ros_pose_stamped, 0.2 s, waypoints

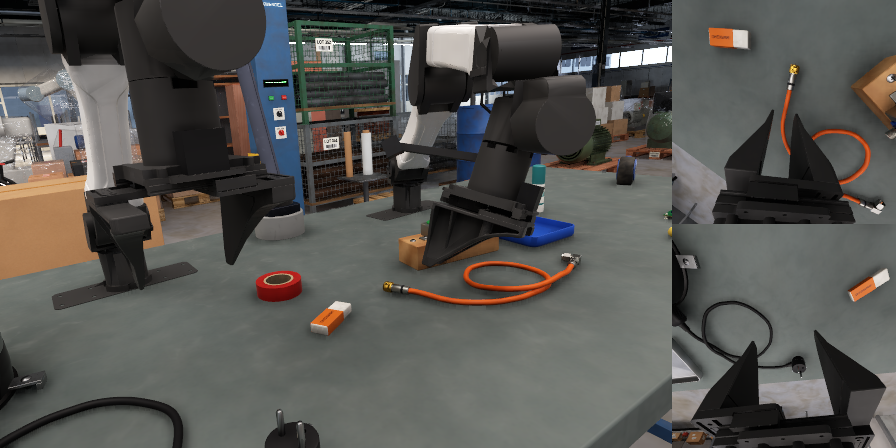R 396 -296 120, 1 0 -100, -1 100 0, 75. L 417 -8 57, -13 -30 -95, -36 90 -24, 27. Camera 763 -390 241, -79 55 -26, 58 81 -7
right_pose: {position: {x: 0.3956, y: -0.2960, z: 0.1197}, orientation: {x: -0.003, y: 1.000, z: -0.002, w: 0.007}}
right_gripper: {position: 0.0750}
left_pose: {position: {x: 0.4171, y: -0.0084, z: 0.0566}, orientation: {x: 0.170, y: -0.972, z: 0.137, w: 0.089}}
left_gripper: {position: 0.0266}

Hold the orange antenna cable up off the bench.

right_pose: {position: {x: 0.3957, y: -0.2959, z: 0.1197}, orientation: {x: -0.003, y: 1.000, z: -0.002, w: 0.007}}
left_pose: {position: {x: 0.4165, y: -0.0119, z: 0.0422}, orientation: {x: 0.172, y: -0.972, z: 0.129, w: 0.098}}
